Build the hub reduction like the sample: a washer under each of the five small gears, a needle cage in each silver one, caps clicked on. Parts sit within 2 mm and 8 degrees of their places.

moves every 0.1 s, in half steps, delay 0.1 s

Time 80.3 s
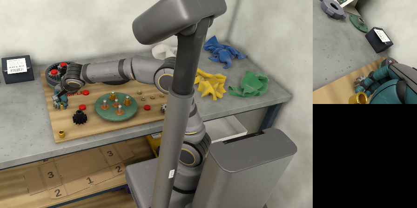C539 R434678466500600500435500576014t513525604i521552605m506553605e528612424

R611488553
R610496552
R606502549
R598504545
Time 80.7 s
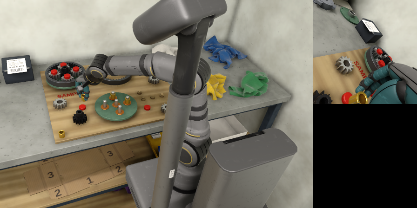C539 R453676474500600500435500576014t513525604i521552605m506553605e539609418

R578508537
R557510527
R532508515
hold
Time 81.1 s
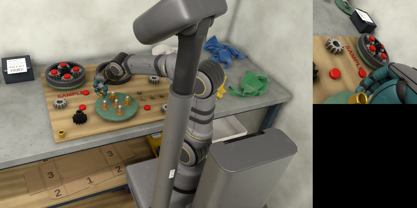C539 R466678480500600500435500576014t513525604i521552605m506553605e544608415

hold
R501500502
hold
R501502502
R501510502
